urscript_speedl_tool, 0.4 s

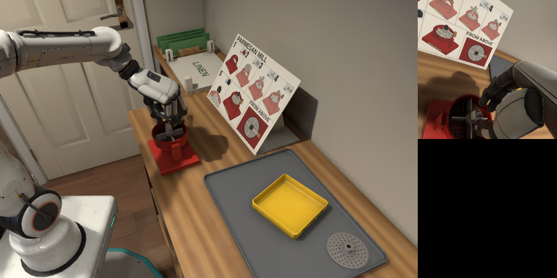R -162 618 813, -1 100 -1, 100 1 -6, 26, tips 22 43 177, 34 91 178, 9 90 178, -14 57 94, -30 56 85. Camera 786, -3 66 75, 100 4 0

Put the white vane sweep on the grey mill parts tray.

speedl(in_tool([0.001, 0.001, 0.048, 0.00, 0.00, 0.00]), a=5)
rq_move(210)
set_thumb([-0.002, -0.001, 0.000])
set_index([-0.001, -0.001, 0.000])
set_middle([-0.003, 0.001, -0.001])
set_ring([-0.002, 0.000, 0.000])
set_little([-0.001, 0.000, 0.001])
